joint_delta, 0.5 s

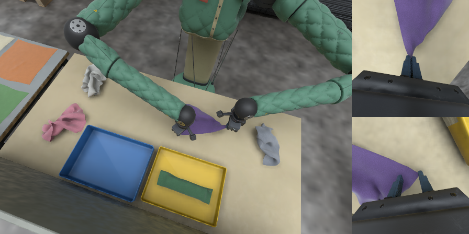R joints 87 21 -110 100 83 -70 -159, 708 57 19, 0 0 -100, 87 -50 0, 41. L joints 73 62 -90 123 74 -82 -28, 617 283 64, 0 0 -100, -100 1 0, 2. Torso joints 716. Base. Camera 988 84 847, -39 -9 -92, -31 95 4

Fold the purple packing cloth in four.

R494499498497495504500500 L500500500499501500499498 B500500500
